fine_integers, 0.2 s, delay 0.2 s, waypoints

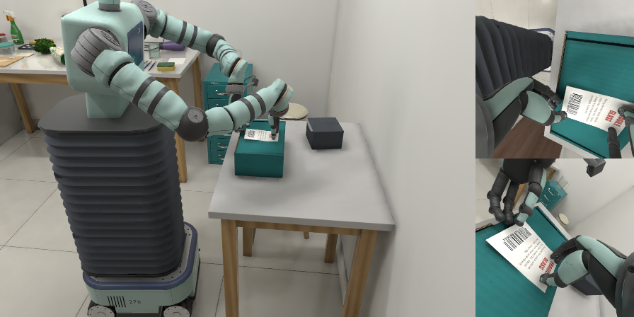R 546 -59 838, 1 0 -100, 12 99 0, 34, tips 13 17 105, 17 63 105, 4 63 105. L 444 -44 853, 48 -65 -58, 66 -16 73, 15, tips 13 -25 105, 18 -53 105, 3 -53 105. Base. Camera 445 -1207 1420, -2 86 -51, 100 1 -1
54554,-5937,83768,1916,31293,-25,3363,1308,1673,10500,1704,6315,10480,357,6277,10516,44418,-4411,85340,18760,11380,1057,1511,1314,-2536,10479,1759,-5324,10545,309,-5290,10477,0,0,0

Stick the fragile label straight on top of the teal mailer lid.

54383,-5930,84169,1833,31302,103,3616,1243,1594,10399,1725,6293,10574,360,6639,10597,42108,2,87837,18710,11256,1206,1473,1319,-2484,10476,1736,-5359,10555,292,-5265,10559,18,23,-9
